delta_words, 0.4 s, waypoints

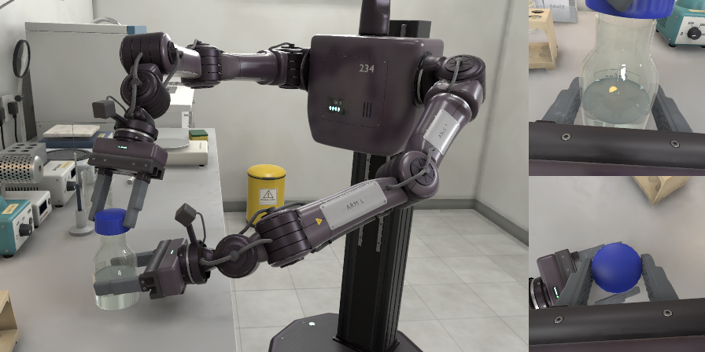R -225 288 682, -16 84 -52, -96 0 29, 51. L -233 388 680, -98 21 2, 2 0 100, 68. Camera 436, 1 30 95, 100 -3 0

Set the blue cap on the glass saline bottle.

R left 1 down 9 near 1 close 9 L down 1 tipaway 0 close 10
